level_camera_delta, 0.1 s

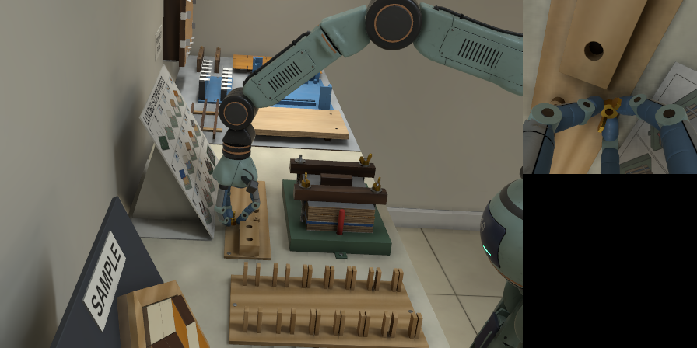R -20 659 1278, -1 100 0, -100 -1 10, 13, tips 0 -15 146, 12 7 145, -12 8 145. Base. Camera 671, 3 40 92, 100 -7 0

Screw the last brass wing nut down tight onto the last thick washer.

R499486500500500500487t500507497i492495496m507494496 B500500500
